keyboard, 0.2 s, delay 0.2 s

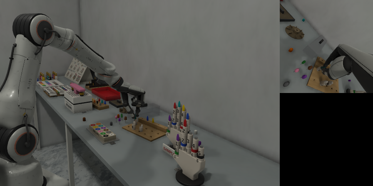R -17 438 1199, 20 98 -9, 78 -10 62, 0, tips 21 54 176, 23 78 177, 9 64 89, -14 61 79, -31 60 72. Base. Camera 508, 0 26 97, 100 -2 0

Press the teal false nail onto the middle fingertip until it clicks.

> z5 thumb 0 -2 0 index 0 3 0 middle 0 -1 4 ring 0 -1 3 little 1 -1 4
